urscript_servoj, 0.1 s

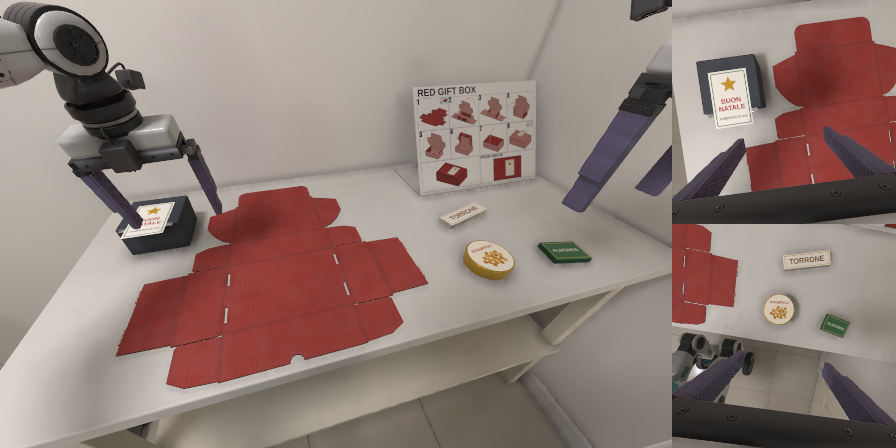R joints 12 127 1 99 128 -97 8, 327 -466 231, 0 0 -100, 0 -100 0, 128. L joints 114 25 -105 70 108 -85 42, 588 152 138, 16 -5 -99, -3 -100 5, 128. Torso joints 210. Base. Head -16 39. Camera 152 -24 410, 75 -22 -63, -28 -96 0
servoj([0.2094, 2.2085, 0.0152, 1.7266, 2.2324, -1.6978, 0.1352]) # right
rq_move(0) # right
servoj([1.9873, 0.4399, -1.8265, 1.2275, 1.8776, -1.4821, 0.7301]) # left
rq_move(0) # left
set_torso([0.210])
set_base([0.000, 0.000, 0.0000])
set_head([-0.2807, 0.6804])

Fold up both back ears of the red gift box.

servoj([1.9869, 0.4392, -1.8312, 1.1912, 1.9079, -1.5758, 0.6972]) # left
set_base([0.000, 0.000, 0.0003])
